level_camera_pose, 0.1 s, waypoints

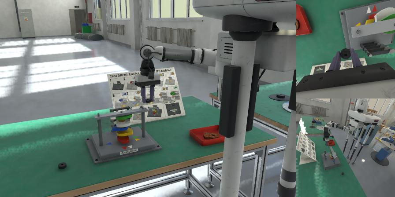R -9 371 1146, -1 100 0, -91 -1 -42, 30. Base. Camera 1383, -1 30 95, 100 2 0
R498593536499600500409499458030 B500500500

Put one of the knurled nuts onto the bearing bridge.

R494581526499600500422499438015
